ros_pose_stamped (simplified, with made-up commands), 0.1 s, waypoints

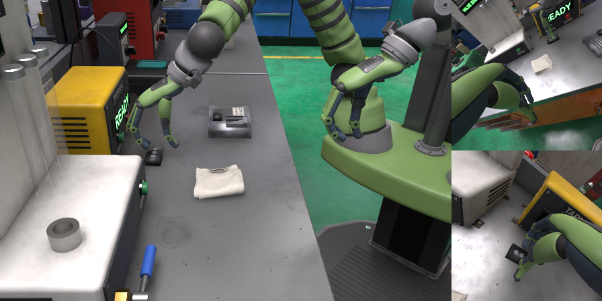R 642 -387 46, -1 0 -100, 73 -68 -1, 49, tips 15 9 146, 23 73 144, 6 73 144. L 465 -27 144, 0 0 -100, -84 55 0, 22, tips 15 -22 147, 23 -59 144, 6 -59 144. Camera 1117 272 503, -62 -59 -51, -70 72 2
right_pose: {position: {x: 0.6420, y: -0.3868, z: 0.0461}, orientation: {x: -0.918, y: -0.398, z: 0.003, w: 0.004}}
right_gripper: {position: 0.0488}
right_thumb: {thumb_x: 0.0153, thumb_y: 0.0094, thumb_z: 0.1461}
right_index: {index_x: 0.0234, index_y: 0.0733, index_z: 0.1437}
right_middle: {middle_x: 0.0061, middle_y: 0.0731, middle_z: 0.1439}
left_pose: {position: {x: 0.4647, y: -0.0268, z: 0.1444}, orientation: {x: 0.475, y: -0.880, z: -0.001, w: 0.000}}
left_gripper: {position: 0.0217}
left_thumb: {thumb_x: 0.0147, thumb_y: -0.0224, thumb_z: 0.1465}
left_index: {index_x: 0.0232, index_y: -0.0589, index_z: 0.1436}
left_middle: {middle_x: 0.0061, middle_y: -0.0593, middle_z: 0.1437}

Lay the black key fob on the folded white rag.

right_pose: {position: {x: 0.6414, y: -0.3876, z: 0.0464}, orientation: {x: -0.926, y: -0.377, z: 0.004, w: 0.006}}
right_thumb: {thumb_x: 0.0153, thumb_y: 0.0083, thumb_z: 0.1457}
right_index: {index_x: 0.0233, index_y: 0.0734, index_z: 0.1436}
right_middle: {middle_x: 0.0061, middle_y: 0.0731, middle_z: 0.1438}
left_pose: {position: {x: 0.4646, y: -0.0272, z: 0.1441}, orientation: {x: 0.474, y: -0.881, z: -0.001, w: 0.001}}
left_gripper: {position: 0.0223}
left_thumb: {thumb_x: 0.0148, thumb_y: -0.0222, thumb_z: 0.1468}
left_index: {index_x: 0.0232, index_y: -0.0590, index_z: 0.1436}
left_middle: {middle_x: 0.0061, middle_y: -0.0597, middle_z: 0.1441}
